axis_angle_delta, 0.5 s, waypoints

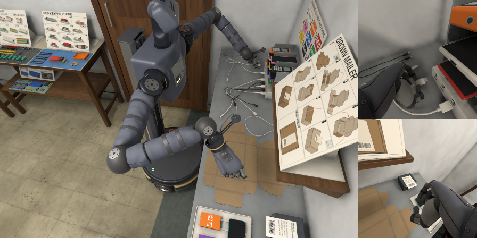R 499 -399 1048, 24 24 -94, 71 -71 0, 13, tips 17 28 106, 17 67 108, 6 43 74, -10 40 66, -22 39 60. L 485 573 805, 44 6 -90, 13 -99 0, 4, tips 19 -33 106, 18 -59 108, 7 -45 63, -10 -43 56, -22 -42 51. Base. Camera 471 -806 1804, -27 58 -77, 93 35 -6

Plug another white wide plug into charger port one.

right position: 0.0 0.0 0.0; gripper: 1.3; thumb: 0.0 -0.1 0.0; index: 0.0 0.1 -0.1; middle: 0.0 0.0 0.0; ring: 0.0 0.0 0.0; little: 0.0 0.0 0.0
left position: 2.0 0.2 -1.2; rotation: 0.03 0.03 1.00 0.6; gripper: 0.0; thumb: 0.0 -0.8 -0.4; index: 0.2 0.9 -0.5; middle: 0.0 0.0 0.0; ring: 0.0 0.0 0.0; little: 0.1 0.1 0.1
base: 0.0 0.0 0.0
